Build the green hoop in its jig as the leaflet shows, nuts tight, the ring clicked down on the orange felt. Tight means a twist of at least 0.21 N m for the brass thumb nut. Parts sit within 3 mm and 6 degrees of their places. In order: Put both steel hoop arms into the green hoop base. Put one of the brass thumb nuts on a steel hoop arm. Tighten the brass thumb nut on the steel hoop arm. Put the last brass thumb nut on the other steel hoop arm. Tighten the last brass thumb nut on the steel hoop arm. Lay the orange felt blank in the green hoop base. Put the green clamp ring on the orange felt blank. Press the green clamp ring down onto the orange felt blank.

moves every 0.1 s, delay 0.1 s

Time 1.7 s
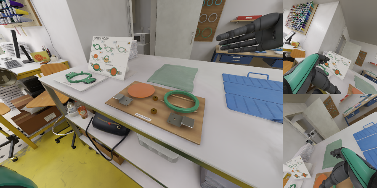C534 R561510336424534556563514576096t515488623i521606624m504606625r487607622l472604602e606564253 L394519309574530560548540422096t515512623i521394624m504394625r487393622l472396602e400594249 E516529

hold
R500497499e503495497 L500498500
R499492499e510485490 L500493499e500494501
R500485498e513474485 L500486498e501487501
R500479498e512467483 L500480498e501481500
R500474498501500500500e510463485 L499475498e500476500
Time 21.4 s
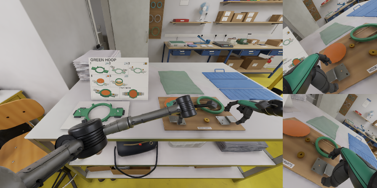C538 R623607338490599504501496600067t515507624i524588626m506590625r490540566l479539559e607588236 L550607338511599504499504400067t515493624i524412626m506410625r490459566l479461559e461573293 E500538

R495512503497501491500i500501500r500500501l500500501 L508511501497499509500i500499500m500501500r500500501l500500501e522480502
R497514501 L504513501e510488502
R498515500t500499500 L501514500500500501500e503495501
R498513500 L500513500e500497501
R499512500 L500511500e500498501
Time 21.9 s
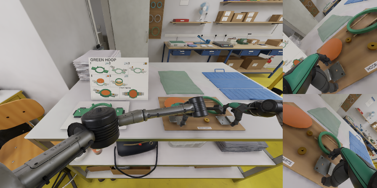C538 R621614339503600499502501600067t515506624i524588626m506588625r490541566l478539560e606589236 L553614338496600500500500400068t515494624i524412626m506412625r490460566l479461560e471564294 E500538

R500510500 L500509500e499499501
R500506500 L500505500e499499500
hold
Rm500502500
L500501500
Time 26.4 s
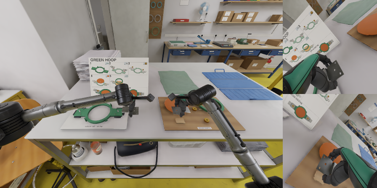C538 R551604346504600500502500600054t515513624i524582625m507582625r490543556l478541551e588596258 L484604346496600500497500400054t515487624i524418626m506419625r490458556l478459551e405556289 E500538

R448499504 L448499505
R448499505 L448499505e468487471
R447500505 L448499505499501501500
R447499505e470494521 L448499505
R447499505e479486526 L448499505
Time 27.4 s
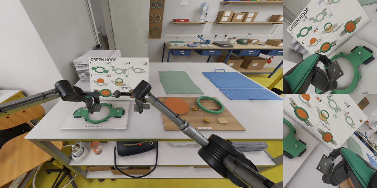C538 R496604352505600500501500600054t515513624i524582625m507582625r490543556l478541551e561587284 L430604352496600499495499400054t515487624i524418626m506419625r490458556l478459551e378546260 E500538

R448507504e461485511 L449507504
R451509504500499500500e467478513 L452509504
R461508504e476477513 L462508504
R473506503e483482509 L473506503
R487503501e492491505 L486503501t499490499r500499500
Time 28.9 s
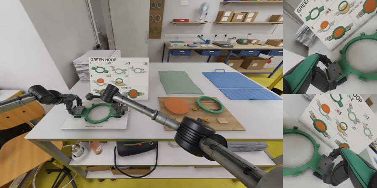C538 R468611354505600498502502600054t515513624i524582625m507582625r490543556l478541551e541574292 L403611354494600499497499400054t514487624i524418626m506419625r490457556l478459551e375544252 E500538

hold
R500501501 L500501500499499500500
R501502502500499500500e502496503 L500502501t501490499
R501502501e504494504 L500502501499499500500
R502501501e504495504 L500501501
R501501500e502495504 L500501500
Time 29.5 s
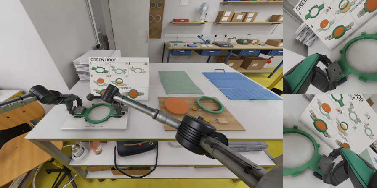C538 R468612355505600498501502600054t515513624i524582625m507582625r490543556l478541551e542573293 L403612355495600498499498400054t515487624i524418626m506419625r490457556l478459551e375544253 E500538

R501502500e503495504 L500502499
hold
hold
hold
hold
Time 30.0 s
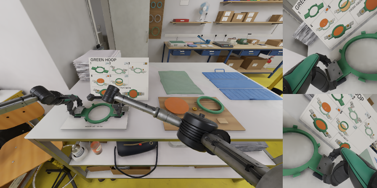C538 R468613355505600498501502600054t515513624i524582625m507582625r490543556l478541551e543571294 L403613355495600498499498400054t515487624i524419626m506419625r490457556l478459551e375545253 E500538

L500499500
R500501499
R500502499500500499500e500497502 L499498500500501500500
R500504500e500495503
R500503500e501494503 L499499500
R500503500e502495502 L500501500
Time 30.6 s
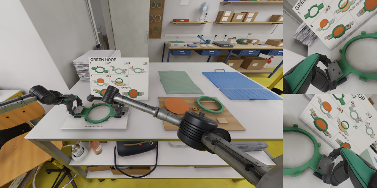C538 R468614355506600498501502600054t515513624i524582625m507582625r490543556l478541551e543570295 L402612355494600498498498400054t515487624i524419626m506419625r490457556l478459551e375544253 E500538

R500502500e502495503
R501502500e501497502 L501501500
Re501499501 L500500500
hold
hold
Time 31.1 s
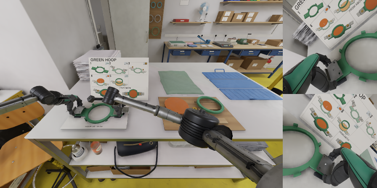C538 R468615355506600498501502600054t515513624i524582625m507582625r490543556l478541551e544568296 L402613355495600498498498400054t515487624i524419626m506419625r490457556l478459551e375545254 E500538

hold
L500502500500501500500
L500505500
L500506500499501500500
L500504500
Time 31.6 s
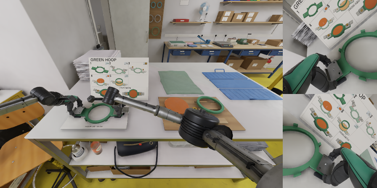C538 R468615355506600498501502600054t515513624i524581625m507582625r490543556l478541551e544568296 L402614355495600498497498400054t515487624i524419626m506419625r490457556l478459551e375545254 E500538

L500504500
L500505499
L500505499
hold
hold
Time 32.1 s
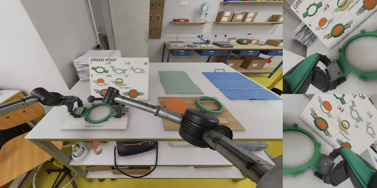C538 R468615355506600498501501600054t515513624i524582625m507582625r490543556l478541551e544568296 L402615356495600499497498400054t515487624i524419625m506419625r490457556l478459551e375545254 E500538

R500500501500500500500 L500500501500500500500
hold
hold
hold
hold
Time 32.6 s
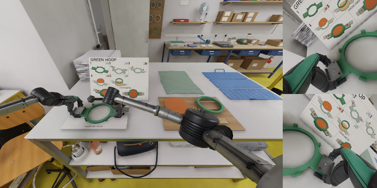C538 R468615355506600499501501600054t515513624i524581625m507582625r490543556l478541551e544568296 L402615356495600499497499400054t515487624i524419626m506419625r490457556l478459551e375545254 E500538

L500499500500500500500
hold
hold
hold
Rt500509499i500497500m499495499 L500500500t500492500i500502500m500505500
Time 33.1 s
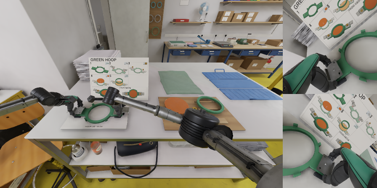C538 R468615355506600499501501600054t515513624i524581625m507582625r490543556l478541551e544568296 L402615356495600499497499400054t515487624i524419626m506419625r490457556l478459551e375545254 E500538

R500500499t500503500i500499500m500498500 L500502499499500500500t500497500i500501500m500502500
R500501499499500500500t500499500i500501500m500501500e500496502 L500504498t500501500i500499500m500499500
Rt500499500i500501500e501496502 L500505498t500501500i500499500
Rt500498500i500502500m500502500 L500504499498500501500t500502500i500498500m500498500
Rt500498500i500502500m500503500 L500504499498500501500t500502500i500497500m500498500
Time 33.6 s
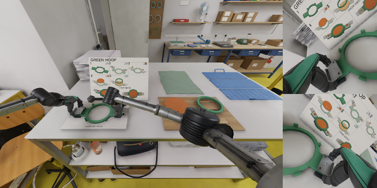C538 R468615355505600498501502600057t515511624i524583625m506583625r490543556l478541551e544567297 L402615356495600499497499400057t515489624i524418625m506417625r490457556l478459551e375545254 E500538

Rt500495500i500505500m500505500r500499501l500500501 Lt500505500i500495500m500495500r500501501l500500501
Rt500496500i500505500m500505500r500498504l500499503 Lt500504500i500494500m500497500r500502503l500500503
Ri500505501m500504500r500499503 Li500494500r500503504l500501503
Rm500503500r500498506l501498506 Li500494500r500501506l501502505
Rr500499504l501500504 Li501494500l501501503
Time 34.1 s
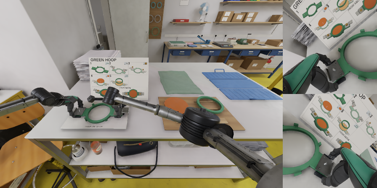C538 R468615355505600498501502600066t515507625i524587625m506588625r490542559l478540554e544567297 L402615355495600499497498400065t515493624i523415625m506413625r490460559l478459554e375545254 E500538

Rm500499500r500500504l500500503 Li501494500r500500503l500500503
Ri499500500m500498500r500500502l500500502e500494503 Lr500500502l500500502
Ri500499500m500498500r500500502 Lr500500502
Ri500498500m500498500r500500502e501492504 Li500499500r500500502l501500501
R500500500m500498500r500500502l501500501 Li500503500m500499500r500500502l501500501
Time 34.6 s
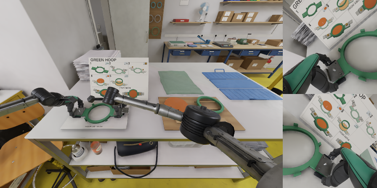C538 R468615355506600498501502600067t515506624i524588626m506588625r490541564l478540559e545566297 L402615355495600498497498400067t515494624i524409625m506414625r490459564l478460558e375545254 E500538

R500499500e500494503 L500502499i500504500
R499497500r500499501e500492503 L500500499m500498501
R499495500e501489504 L499497500l500501501
R500489500m500501500e501486506 L500491500
R500485500e502484506 L500484500
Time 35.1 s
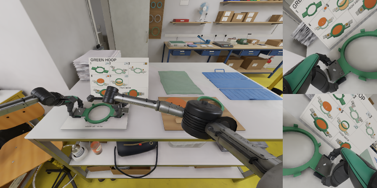C538 R468614355506600498501502600065t515506624i524587626m506586625r490540566l479540559e545562299 L402615355494600498497497400067t515494624i524413625m506412626r490459566l479461559e376545254 E500538

R500481500e501486505 L501481499
R500482499e502490503 L500482500m500501500
R501489499e500495502 L500490500
R500496500e500497501 L500496500
hold
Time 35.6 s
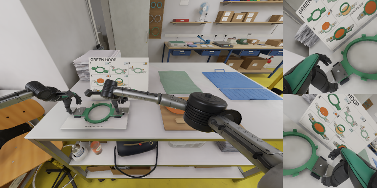C538 R468606355506600498501502600066t515506624i524587626m506587625r490540566l479540559e546556301 L402607355494600497497497400066t515494624i524413625m506413626r490459566l479461560e375543253 E500538

R500500500
hold
Rt500499500i499503500m500496499
Rt500493500i497508500m499482492
Rt500487500i494514499m499461471
Rt500484499i493515498m500463456
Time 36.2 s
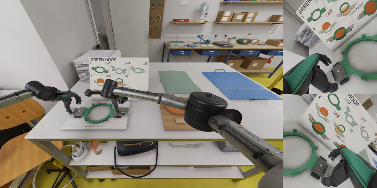C538 R468606355505600498501502600066t515505625i523590626m506581623r490540566l479540559e546555301 L402607355494600497497497400066t515494624i524413625m506413626r490459566l479461560e375543253 E500538

Rt500488498
hold
Rm500498493
Rm500500495
R501499500t500507502i499498501m500500496 L500499500
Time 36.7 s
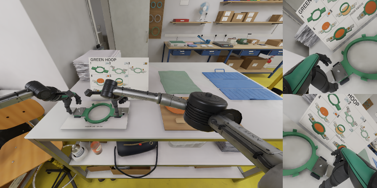C538 R468606355506600498501502600071t515488623i516605624m506544579r490540566l479540559e546555301 L402607355494600497497497400066t515494624i524413625m506413626r490459566l479461560e375543253 E500538

R509496501t500513502i499493502 L500498500501500499500
R519492501t500516501i499489501 L500496499501500497500
R533489502t500512500i500487501 L500493498502500496500
R544487503t500509500i500489500 L500490498502501494500
R552488503500500501500t500511500i500489500 L499488497503501493500
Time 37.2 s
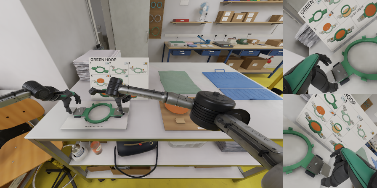C538 R475604355505600498501502600050t515504625i515593626m506544575r490540566l479540559e554555302 L402606355498600499497499400066t515494624i524413625m506413626r490459566l479461560e375543251 E500538

R554491503t500507500i500489500e551496494 L498487497503501492500
R554495503i500490500e549495491 L498487496504501491500
R553498503500500500500t500503500i500496500e547497487 L497488495504501490500
R553500503i500496500e545499484 L497489494504500490500
R554500504500500501500e544498481 L497490493504500490500
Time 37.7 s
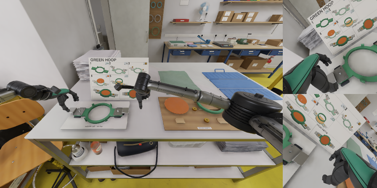C538 R502600357504600499500501600033t515513625i515578626m506544575r490540566l479540559e579554298 L402600353513599505495505400066t515494624i524413625m506413626r490459566l479461560e373540245 E500538

R554500504t500499500i500499500e541497479 L498492492504501490500
R554499503t500504499i500494499m500500499r500500499e539496477 L497492492504501490500
R554499503t500501500i500499500r500501500e536496475 L496493491504501490500
R554500503500501501500t500503500i500497500e535493473 L496495490503501490500
R554499504t500501500i500502500m500500501 L496496489503501490500
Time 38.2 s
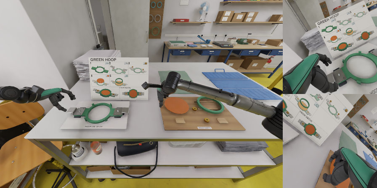C538 R530600358503600499500501600027t515517624i515574625m506543574r490540566l479540559e600552287 L401595350530595511496513401066t515494624i524413625m506413626r490459566l479461560e372537238 E500538

R554500503 L496497488504501491500
R554501503500500501500r500499500 L496498487504501491500
R554501503 L496499486504501490500
R554503504 L496501486503501490500
R553507503 L496501487503500491500
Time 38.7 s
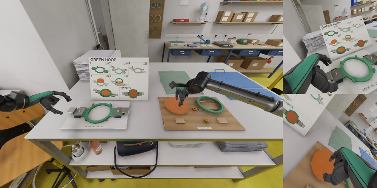C538 R558600360501600499501501600027t515518624i515576625m506543575r490540566l479540559e615549272 L400594343546587517497520402066t515494624i524413625m506413626r490459566l479461560e371535231 E500538

R550512503501500501500 L497500489503500492500
R547515503 L497500490503501493500
R538515502 L498500493502501495500
R527511502 L498500496501500497500
R514506501 L499500498
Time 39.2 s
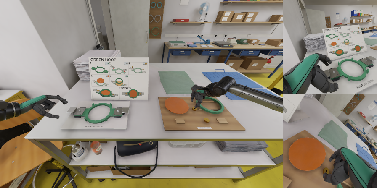C538 R583606362500600500501500600027t515518624i515576625m506543575r490540566l479540559e621548262 L398593338557580521499526403066t515494624i524413625m506413626r490459566l479461560e371534226 E500538

hold
hold
hold
hold
R500507500
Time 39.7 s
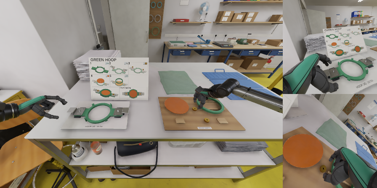C538 R586608362501600500501500600027t515518624i515576625m506543575r490540566l479540559e622548260 L398594338558579521499526403066t515494624i524413625m506413626r490459566l479461560e372534226 E500538

R500514500500500501500e499500502
R500517500
R500513501
R500512500
R500511499
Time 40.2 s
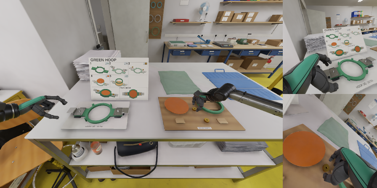C538 R586614362500600500501500600027t515518624i515576625m506543575r490540566l479540559e621549261 L398594338557579521499526403066t515494624i524413625m506413626r490459566l479461560e372534226 E500538

R500510499
R500508500
hold
R500502500
R500500500
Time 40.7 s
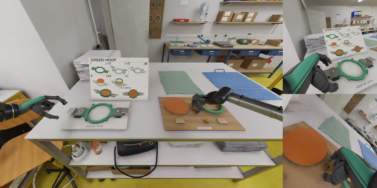C538 R586618362500600500501500600027t515518624i515576625m506543575r490540566l479540559e620550262 L398594338557579521499526403066t515494624i524413625m506413626r490459566l479461560e372534226 E500538

hold
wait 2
Rt500505500i500495500
R501499500t500511500i500489500
Rt500512500i500488500
Rt500502500i500497500
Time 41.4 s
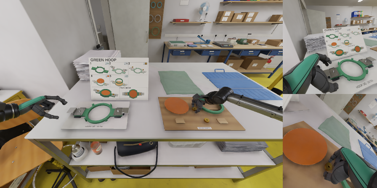C538 R587618362500600500501500600017t515525624i515569625m506543575r490540566l479540559e620550262 L398594338557579521499526403066t515494624i524413625m506413626r490459566l479461560e372534226 E500538

Rt500504499i500496499m500500499r500501499l500500499
Rt501509497i502491497m500500497r500500497l500500497
Rt501513496i502487496
Rt501512497m500500497r500500497
R499498499t501513497i501487497m500500497r500500497l501501498
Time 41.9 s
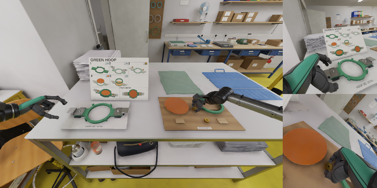C538 R587618362500600500501500600012t515528624i516565625m506543572r490540563l479540557e620550261 L398594338557579521499526403066t515494624i524413625m506413626r490459566l479461560e372534226 E500538

R499490499m500500497r500500497l501501498
R499481500m500500497r500500497l500501498
R494475500m500500497r500500497l500500498
R487473499
R474473498m500500497r500501498l500500498
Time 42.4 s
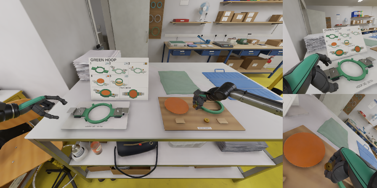C538 R585610362500600500501500600012t515528624i515565625m506544567r490540559l479541554e621549261 L398594338557579521499526403066t515494624i524413625m506413626r490459566l479461560e371534226 E500538

R463476498499501500500
R454481498m500500497r499501498l500501498
R451486498500501500500e487501523
R449491497500501500500
R449496497500501500500m500501499r500502499
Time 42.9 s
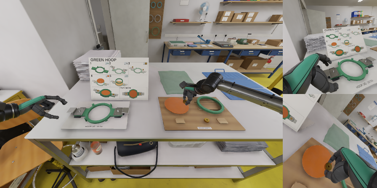C538 R564600361500600500503500600012t515528624i515565625m507544564r490541557l478541551e618548268 L398593338557579521499526403066t515494624i524413625m506413626r490459566l479461560e372534226 E500538

R448499497500501500500
R449500497
R448500496500501500500
R448499497e471504527
R448499497500501500500e468503527
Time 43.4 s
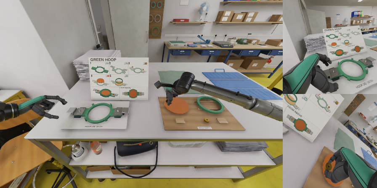C538 R537600359500600500504500600012t515528624i515565625m507545563r490543556l478542551e607552281 L398593338557579521499526403066t515494624i524413625m506413626r490459566l479461560e371534226 E500538

R449499497500501500500e465503526
R449501496500501500500
R449499497500501500500
R449499497500501500500
R448499497
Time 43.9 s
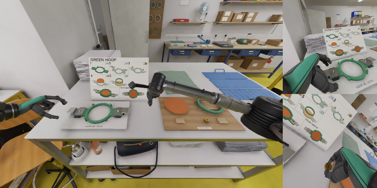C538 R510600358500600500506500600012t515528624i515565625m507545563r490543556l478542551e588554294 L398594338557579521499526403066t515494624i524413625m506413626r490459566l479461560e372534226 E500538

R448500497500501500500e454500516
R448501497e454498513
R449503496501501500500e454500509
R450506496501501500500e452500506
R451509497
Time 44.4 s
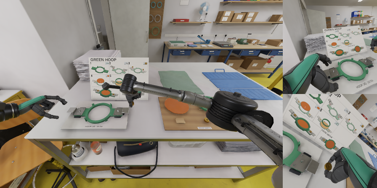C538 R484601356500600500508500600012t515528624i515565625m507545563r490543556l478542551e565555301 L398593338557579521499526403066t515494624i524413625m506413626r490459566l479461560e372534225 E500538

R453511497500501500500
R462511497e462499497
R474509498e474492499
R488504500e488493500
R496501500e496497500
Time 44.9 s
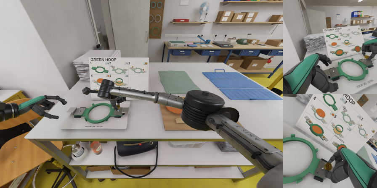C538 R465606355501600499509501600012t515528624i515565625m507545563r490543556l478542551e544554301 L398594338558579521499526403066t515494624i524413625m506413626r490459566l479461560e372534226 E500538

hold
hold
Rt501514496i502486495
R501502499t501515496i502485495
R501504499
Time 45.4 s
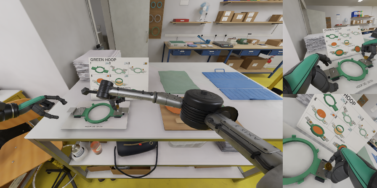C538 R464606355500600500509500600012t515528624i515565625m507545563r490543556l478542551e543553301 L398593338557579521499526403066t515494624i524413625m506413626r490459566l479461560e372534226 E500538

R501505498i503485495
R501505498
R501505499
R501504500
R501503501
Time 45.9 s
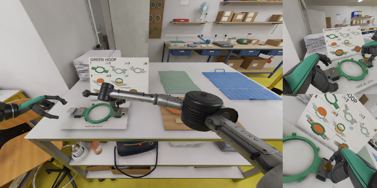C538 R464609355500600500509500600012t515528624i516565625m507545563r490543556l478542551e543555301 L398593338557579521499526403066t515494624i524413625m506413626r490459566l479461560e372534226 E500538

R501503501
R501504500
R500504500
R500505499
R500504499t503516496
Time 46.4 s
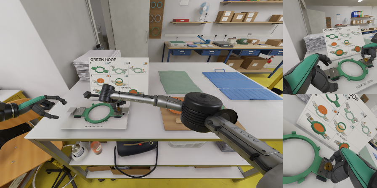C538 R465611355500600500509500600012t514528624i516565625m507545563r490543556l478542551e543555301 L398593338557579521499526403066t515494624i524413625m506413626r490459566l479461560e372534226 E500538

R500503499
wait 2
Rt502515496m500500501r500500501l500500501
R500500500t500500499i500500499m500500502
Rt499495500i500505500m500500503r500499502l500499502
Rt495496500i505504500r500499502
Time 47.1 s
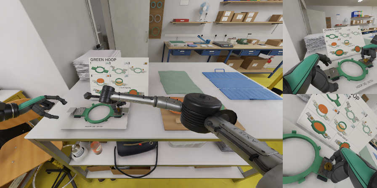C538 R465612355500600500509500600012t515528624i516566625m506545564r490543557l478542552e543556300 L398593338557579521499526403066t515494624i524413625m506413626r490459566l479461560e372534226 E500538

Rt489500500i511500500m500500502r500499502l501499502
Rt485505500i514494500m500500502r500500502
Rt487508500i512492500r500500502l501500502
Rt496510500i505491499m500500502
Rt506513499i496487497
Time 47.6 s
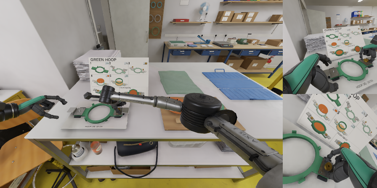C538 R465612355500600500509500600011t500528624i531564625m506545567r490541560l479540554e543556300 L398593338557579521499526403066t515494624i524413625m506413626r490459566l479461560e372534226 E500538

Rt513516498i491484495r500500501
Rt515510499
Rt515510499i492488496l500500501
Rt515510498i492488495m500500501
Rt515512497i492487494
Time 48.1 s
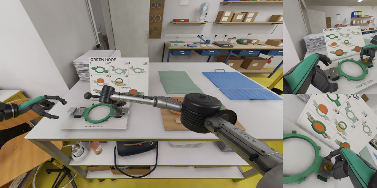C538 R465612355500600500509500600003t503533624i530559625m506545568r490541561l479540555e543556301 L398593338557579521499526403066t515494624i524413625m506413626r490459566l479461560e372534226 E500538

Rt514514495i492486493
Rt514516494
Rt513517494i493485494
Rt512519494
Ri497483494r500500501
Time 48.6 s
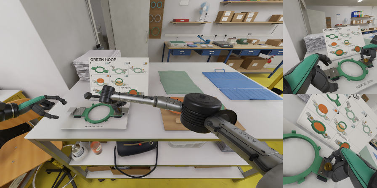C538 R465612355500600500509500600011t511528625i521563625m506545569r490541561l479540556e543556300 L398593338557579521499526403066t515494624i524413625m506413626r490459566l479461560e372534225 E500538

Rt503500499i497501500
Rt501498499i497503500
Rt500496499i498505500
Rt498497500i502503500
Rt491499500i509501500
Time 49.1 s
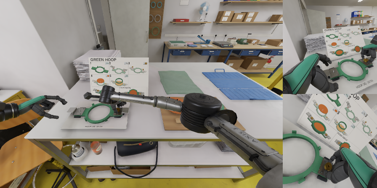C538 R465612355500600500509500600016t516526624i515568625m507545569r490541562l479540556e543556300 L398593338557579521499526403066t515494624i524413625m506413626r490459566l479461560e372534226 E500538

Rt485504500i514496500
Rt484508500i515492500
Rt491509500i509491499
Rt502512500i500489498
Rt511515498i492485495
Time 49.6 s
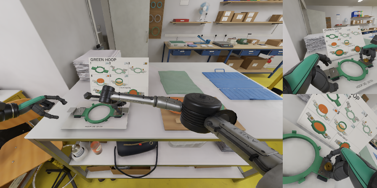C538 R465612355500600500509500600008t499530624i532562625m506545569r490541562l479540556e543556300 L398593338557579521499526403066t515494624i524413625m506413626r490459566l479461560e372534226 E500538

Rt514516497i491484494
Rt515510499i492487496
Rt515510498i493488495
R500500500t515511497i492487494
Rt515513496i492486494
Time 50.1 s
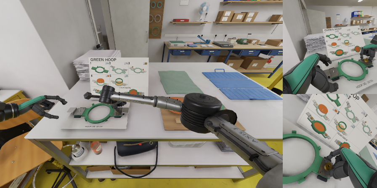C538 R465612355500600500509500600004t503533625i529559625m506545569r490541562l479540556e543556301 L398593338557579521499526403066t515494624i524413625m506413626r490459566l479461560e372534226 E500538

Rt515514495i492486493
Rt515516494i493485493
Ri494484493
Rt512519494
Rt510520493i498482494
